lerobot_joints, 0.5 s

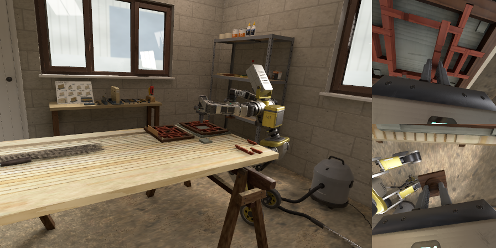R joints 99 8 -79 106 -78 99 10, 312 40 877, 0 0 -100, 100 0 0, 24. L joints 93 58 -86 98 -88 96 115, 456 293 815, 0 0 -100, 96 -26 0, 13. Torso joints 232. Base. Camera -820 1855 1312, 66 -71 -25, -72 -69 6
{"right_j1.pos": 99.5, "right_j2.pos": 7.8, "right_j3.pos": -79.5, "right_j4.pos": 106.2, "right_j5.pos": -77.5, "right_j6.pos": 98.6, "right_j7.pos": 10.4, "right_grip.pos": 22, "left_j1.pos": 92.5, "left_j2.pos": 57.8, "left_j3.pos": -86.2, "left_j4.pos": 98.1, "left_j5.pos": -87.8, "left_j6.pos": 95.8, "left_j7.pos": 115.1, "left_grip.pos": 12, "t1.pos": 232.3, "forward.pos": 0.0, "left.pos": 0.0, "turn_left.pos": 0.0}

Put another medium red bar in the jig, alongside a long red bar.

{"right_j1.pos": 99.5, "right_j2.pos": 7.8, "right_j3.pos": -79.5, "right_j4.pos": 106.2, "right_j5.pos": -77.5, "right_j6.pos": 98.6, "right_j7.pos": 10.4, "right_grip.pos": 0, "left_j1.pos": 91.4, "left_j2.pos": 58.0, "left_j3.pos": -86.8, "left_j4.pos": 99.2, "left_j5.pos": -89.2, "left_j6.pos": 94.6, "left_j7.pos": 115.9, "left_grip.pos": 0, "t1.pos": 232.4, "forward.pos": 0.0, "left.pos": -0.1, "turn_left.pos": 0.0}
